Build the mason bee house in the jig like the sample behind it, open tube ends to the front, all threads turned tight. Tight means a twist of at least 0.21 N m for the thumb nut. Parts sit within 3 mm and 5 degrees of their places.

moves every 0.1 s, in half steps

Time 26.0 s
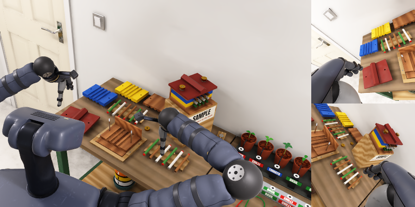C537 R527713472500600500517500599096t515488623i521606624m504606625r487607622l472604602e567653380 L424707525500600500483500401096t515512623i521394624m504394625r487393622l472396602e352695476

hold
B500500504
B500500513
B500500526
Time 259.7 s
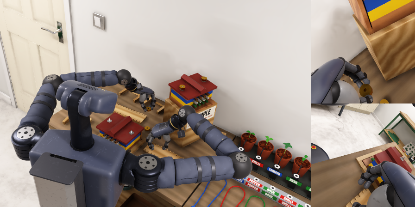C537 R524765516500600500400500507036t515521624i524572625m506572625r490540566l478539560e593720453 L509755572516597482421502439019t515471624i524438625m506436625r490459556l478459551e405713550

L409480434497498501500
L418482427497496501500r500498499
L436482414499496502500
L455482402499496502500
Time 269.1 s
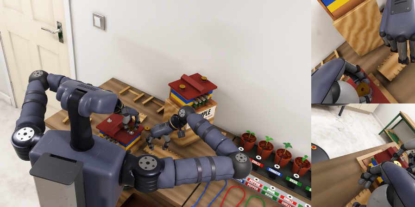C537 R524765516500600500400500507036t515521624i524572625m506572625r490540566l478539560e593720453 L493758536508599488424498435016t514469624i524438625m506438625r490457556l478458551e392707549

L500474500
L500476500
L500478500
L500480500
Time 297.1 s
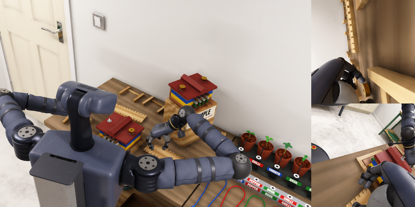C537 R524765516500600500400500507036t515521624i524572625m506572625r490540566l478539560e593721453 L433785598467564569410500456023t515479625i515427625m507457572r490459561l479461556e354725535

L500474500489498496500r500500502
L499464504473494488500r500500502
L495460507457490478500m500500501r500500502l500500501
L494460511446488472500r500500502l500500501
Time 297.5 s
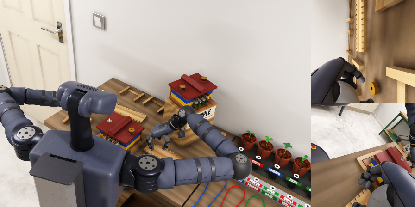C537 R525765516500600500400500507036t515521624i524572625m506572625r490540566l478539560e593721453 L432779598470579554412499453023t515479625i515426626m506456574r490459564l479462558e352719534

L497464509442486468500
L497470509443486464500r500501501l500499501
L497474508447486465500
L495482507455490471500e502494501
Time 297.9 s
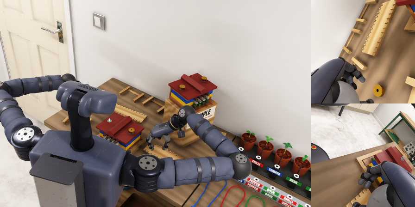C537 R524765516500600500400500507036t515521624i524572625m506572625r490540566l478539560e593721453 L432773599489598516417500444023t515479625i515426626m506457574r490460566l478461559e352714533

L499488504468494477500e505500504
L500494500481496487500
L501498498
hold
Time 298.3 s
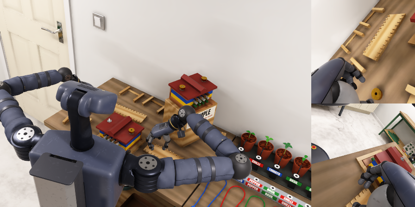C537 R524765516500600500400500507036t515521624i524572625m506572625r490540566l478539560e593721453 L432771599500600500419500442023t515479625i515426626m506457574r490460566l478461560e353714533

hold
hold
Lt500502500i500498500m500500502
Lt500510501i501489501m500501514
Lt500522501i502478501m499485537
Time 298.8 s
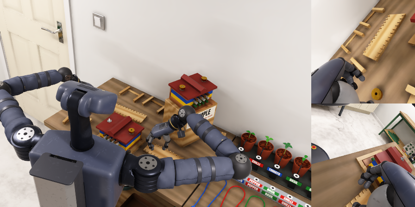C537 R524765516500600500400500507036t515521624i524572625m506572625r490540566l478539560e593721453 L432771599500600500419500442031t515485625i515419627m506458583r490460566l478461560e353714533

Lt501526499i505476499m499452547
Lt501523497i506481497m498440534
Li506489497m501459514
Lm502477501
